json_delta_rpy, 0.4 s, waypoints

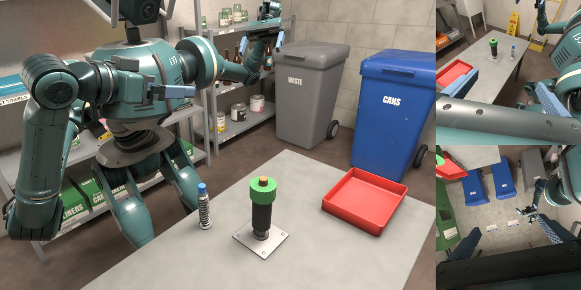R 357 -127 371, -4 96 -29, -100 -4 1, 110. L 244 314 354, 37 -79 -49, -93 -35 -15, 110. Base. Camera 805 -431 537, -63 60 -50, 71 70 -4

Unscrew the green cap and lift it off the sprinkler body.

{"right": {"position": {"x": 0.1, "y": 0.0, "z": 0.2}}, "left": {"position": {"x": 139.1, "y": -59.9, "z": -47.1}, "rotation": {"roll": -2.2, "pitch": 19.0, "yaw": 17.7}}}
